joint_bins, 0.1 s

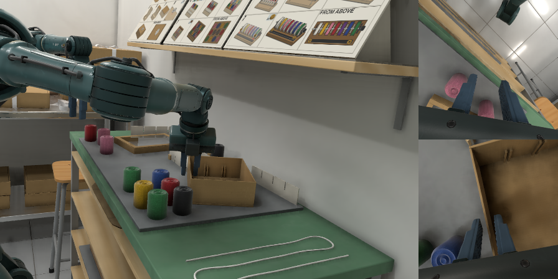R joints 78 65 -86 100 -88 65 -25, 491 -286 62, 19 29 -94, 84 -54 0, 20. L joints 94 45 -90 126 -86 91 -78, 344 139 135, -1 0 -100, -34 94 1, 35. Torso joints 388. Base. Camera -69 -1077 369, 60 77 -22, 80 -60 9

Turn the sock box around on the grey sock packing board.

128 128 128 128 128 128 128 0 128 128 128 128 128 128 128 81 128 128 128 128
